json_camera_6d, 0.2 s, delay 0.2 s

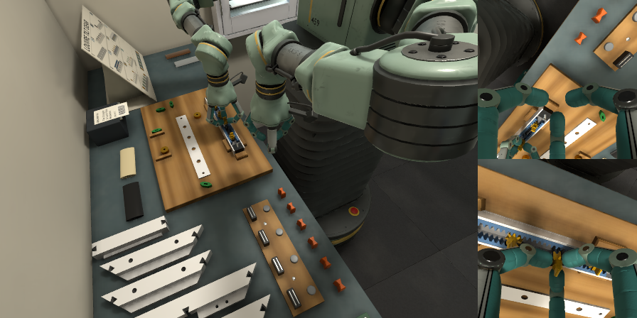R -43 -121 823, 8 64 76, 20 74 -64, 13, tips 0 -15 132, 13 7 133, -13 7 133. L 77 -42 632, 8 64 77, 1 77 -64, 22, tips 0 19 133, 17 -10 133, -17 -10 132. Base. Camera 1368, -8 -64 -77
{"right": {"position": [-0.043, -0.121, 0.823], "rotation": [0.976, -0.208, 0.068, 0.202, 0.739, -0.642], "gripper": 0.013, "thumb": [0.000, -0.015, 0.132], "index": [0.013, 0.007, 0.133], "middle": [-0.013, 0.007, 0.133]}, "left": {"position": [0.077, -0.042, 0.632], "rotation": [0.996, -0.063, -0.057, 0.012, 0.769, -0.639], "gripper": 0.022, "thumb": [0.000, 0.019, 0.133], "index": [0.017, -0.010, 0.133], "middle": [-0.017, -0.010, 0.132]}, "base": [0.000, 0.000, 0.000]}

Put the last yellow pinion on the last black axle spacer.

{"right": {"position": [-0.044, -0.116, 0.829], "rotation": [0.983, -0.169, 0.073, 0.175, 0.724, -0.667], "gripper": 0.000, "thumb": [0.000, -0.013, 0.131], "index": [0.009, 0.004, 0.131], "middle": [-0.007, 0.005, 0.129]}, "left": {"position": [0.077, -0.042, 0.632], "rotation": [0.996, -0.063, -0.058, 0.012, 0.769, -0.639], "gripper": 0.022, "thumb": [0.000, 0.019, 0.133], "index": [0.017, -0.010, 0.133], "middle": [-0.016, -0.010, 0.132]}, "base": [0.000, 0.000, 0.000]}
